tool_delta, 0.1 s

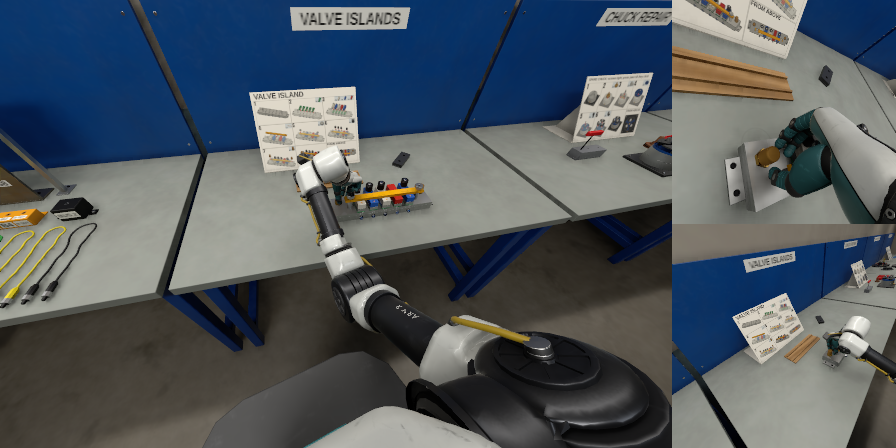R 31 506 577, 0 100 0, 46 0 89, 22, tips 16 27 124, 24 67 125, 6 63 124, -10 41 65, -21 39 60. Base. Head -23 46. Camera 571, 1 74 67, 100 -2 0

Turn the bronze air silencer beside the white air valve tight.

R508515502500500500501t500500500i500498500m501503501r500500501l500500500 B500500500
